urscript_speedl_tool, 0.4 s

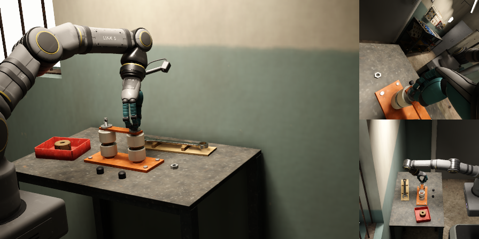R -138 410 1374, 1 100 0, -26 0 -97, 5, tips 18 33 102, 20 49 103, 5 51 104. Base. Camera 1319, -2 28 96, 100 6 0

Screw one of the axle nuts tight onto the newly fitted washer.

speedl(in_tool([0.000, -0.001, -0.001, 0.00, 0.00, 0.00]), a=5)
rq_move(228)
set_thumb([0.012, -0.016, 0.004])
set_index([0.002, 0.008, 0.001])
set_middle([0.000, 0.015, 0.004])
set_base([0.000, 0.000, 0.000])
